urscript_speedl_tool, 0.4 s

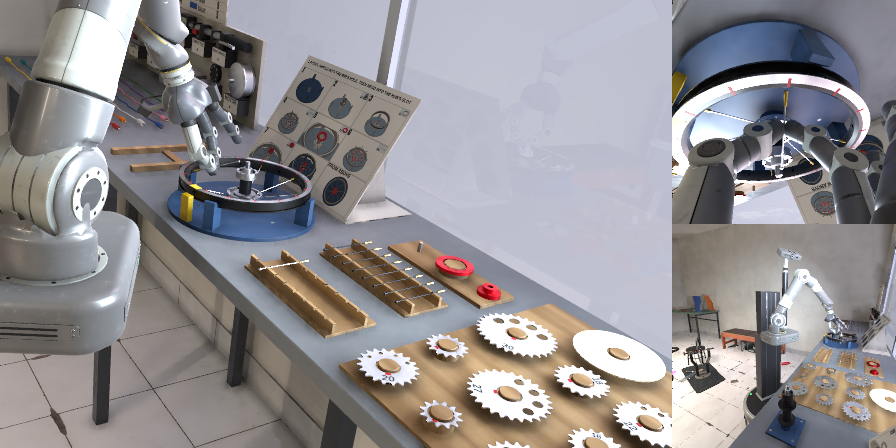R -183 460 1367, 41 91 11, 8 -16 98, 0, tips 0 -12 175, 30 106 171, 0 9 178, -30 105 171. Base. Camera 552, 6 38 92, 99 -15 0

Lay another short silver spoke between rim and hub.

speedl(in_tool([0.015, -0.002, 0.005, -0.01, 0.08, 0.03]), a=5)
rq_move(255)
set_thumb([0.000, 0.000, 0.000])
set_index([0.000, 0.000, 0.000])
set_middle([0.000, 0.000, 0.000])
set_ring([0.000, 0.000, 0.000])
set_base([0.000, 0.000, 0.000])
